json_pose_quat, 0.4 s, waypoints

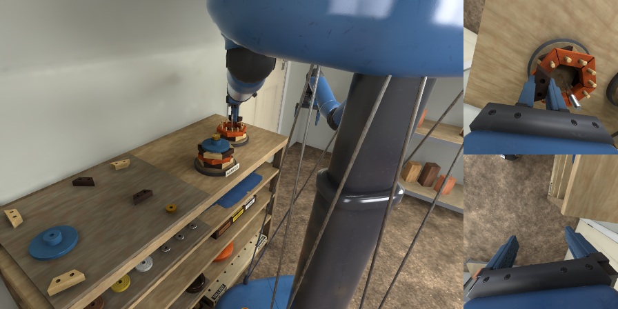R 636 -260 100, 0 0 -100, 46 89 0, 94. L 711 94 94, -1 0 -100, -90 44 0, 25. Base. Camera -540 391 613, 85 -20 -49, -20 -98 5
{"right": {"position": [0.636, -0.260, 0.100], "rotation": [0.001, 0.238, 0.971, 0.000], "gripper": 0.094}, "left": {"position": [0.711, 0.094, 0.094], "rotation": [0.003, 0.528, -0.849, -0.001], "gripper": 0.025}, "base": [0.000, 0.000, 0.000]}

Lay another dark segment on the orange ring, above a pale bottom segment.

{"left": {"position": [0.712, 0.094, 0.082], "rotation": [0.004, 0.528, -0.849, 0.002], "gripper": 0.042}}
